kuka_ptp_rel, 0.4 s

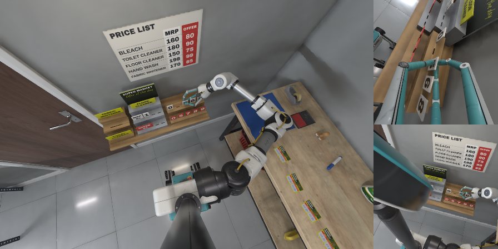R joints 71 63 -69 98 -69 63 -154, 559 -135 113, 18 65 -74, 98 -6 18, 6, tips 0 -11 200, 8 5 200, -6 5 200. Torso joints 355. Base. Camera 63 -23 955, 36 -9 -93, -24 -97 0

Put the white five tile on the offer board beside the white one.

GRIP(16.9)
SET_thumb({thumb_x 0.0, thumb_y 22.5, thumb_z -8.9})
SET_index({index_x -27.8, index_y -15.8, index_z -13.6})
SET_middle({middle_x 25.7, middle_y -15.9, middle_z -14.0})
